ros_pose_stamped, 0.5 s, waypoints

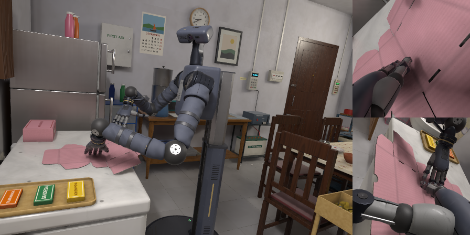R 396 -41 949, -2 -3 -100, 23 97 -3, 96, tips 120 -3 43, 26 139 102, 4 154 102, -18 148 94, -39 125 83. L 489 226 845, 0 5 -100, -28 96 5, 30, tips 56 -104 74, 27 -144 97, 4 -154 102, -18 -144 97, -40 -121 87. Base. Camera 313 1218 1281, -15 -97 -19, -99 13 10
right_pose: {position: {x: 0.3956, y: -0.0408, z: 0.9492}, orientation: {x: -0.118, y: -0.993, z: 0.016, w: 0.006}}
right_gripper: {position: 0.0960}
right_thumb: {thumb_x: 0.1198, thumb_y: -0.0032, thumb_z: 0.0430}
right_index: {index_x: 0.0263, index_y: 0.1391, index_z: 0.1022}
right_middle: {middle_x: 0.0045, middle_y: 0.1535, middle_z: 0.1017}
right_ring: {ring_x: -0.0182, ring_y: 0.1477, ring_z: 0.0943}
right_little: {little_x: -0.0390, little_y: 0.1246, little_z: 0.0835}
left_pose: {position: {x: 0.4888, y: 0.2263, z: 0.8450}, orientation: {x: -0.142, y: 0.989, z: 0.024, w: 0.005}}
left_gripper: {position: 0.0300}
left_thumb: {thumb_x: 0.0559, thumb_y: -0.1039, thumb_z: 0.0740}
left_index: {index_x: 0.0268, index_y: -0.1440, index_z: 0.0967}
left_middle: {middle_x: 0.0045, middle_y: -0.1539, middle_z: 0.1018}
left_ring: {ring_x: -0.0182, ring_y: -0.1444, ring_z: 0.0973}
left_little: {little_x: -0.0397, little_y: -0.1215, little_z: 0.0872}
base: {forward: 0.0000, left: 0.0000, turn_left: 0.000}

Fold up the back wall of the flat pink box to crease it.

right_pose: {position: {x: 0.3877, y: 0.0150, z: 0.9050}, orientation: {x: -0.177, y: -0.984, z: 0.021, w: 0.005}}
right_thumb: {thumb_x: 0.1217, thumb_y: 0.0009, thumb_z: 0.0315}
right_index: {index_x: 0.0270, index_y: 0.1460, index_z: 0.0941}
right_middle: {middle_x: 0.0045, middle_y: 0.1534, middle_z: 0.1021}
right_ring: {ring_x: -0.0181, ring_y: 0.1454, ring_z: 0.0977}
right_little: {little_x: -0.0390, little_y: 0.1253, little_z: 0.0825}
left_pose: {position: {x: 0.4850, y: 0.2285, z: 0.8357}, orientation: {x: -0.135, y: 0.989, z: 0.052, w: -0.006}}
left_gripper: {position: 0.0150}
left_thumb: {thumb_x: 0.0559, thumb_y: -0.1035, thumb_z: 0.0742}
left_index: {index_x: 0.0268, index_y: -0.1433, index_z: 0.0964}
left_middle: {middle_x: 0.0093, middle_y: -0.1354, middle_z: 0.1181}
left_ring: {ring_x: -0.0181, ring_y: -0.1444, ring_z: 0.0972}
left_little: {little_x: -0.0397, little_y: -0.1233, little_z: 0.0845}
